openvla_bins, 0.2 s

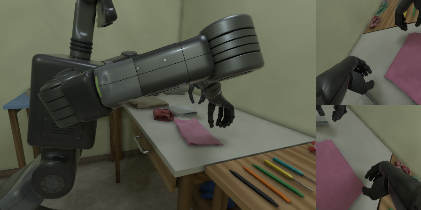R 235 77 728, -7 97 24, 86 -7 51, 24, tips 15 27 124, 21 66 126, 4 67 125, -12 67 121, -28 69 109. L 209 -20 972, -1 97 25, -95 -9 30, 20, tips 15 -31 124, 21 -66 125, 4 -66 125, -12 -67 122, -28 -69 109. Base. Camera 1139, 4 -96 -26

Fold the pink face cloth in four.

131 132 129 125 137 131 66 128 128 128 128 128 128 128 128 128 128 128 128 128 128 128 130 136 121 130 110 126 63 128 128 128 128 128 128 128 128 128 128 128 128 128 128 128 128 128 128
